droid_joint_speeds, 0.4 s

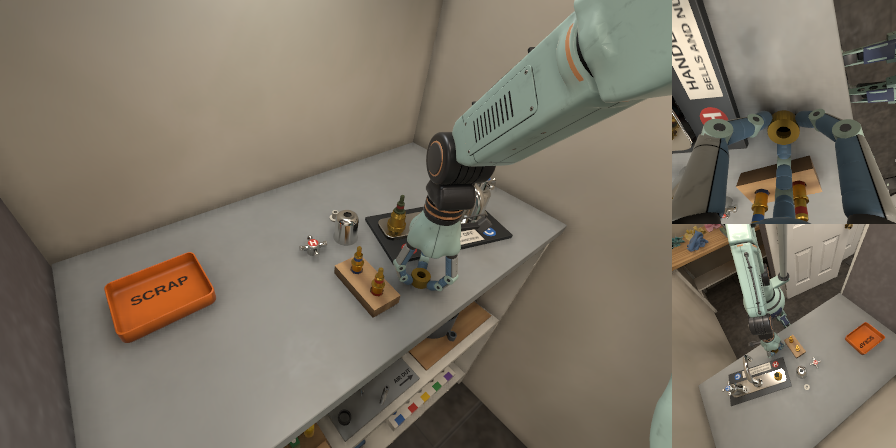R joints 24 9 119 7 42 -156, 349 -161 17, 0 0 -100, -60 80 0, 32, tips 0 -24 146, 21 12 146, -21 12 147. Torso joints 166. Base. Camera 122 237 490, 60 -48 -64, -59 -80 5

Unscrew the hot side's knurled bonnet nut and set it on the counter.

[0.00, 0.00, 0.00, 0.00, 0.00, 0.00, 0.71, 0.000, -0.014, 0.001, 0.012, 0.007, 0.001, -0.014, 0.008, 0.000, 0.000, 0.000, 0.000, 0.000]
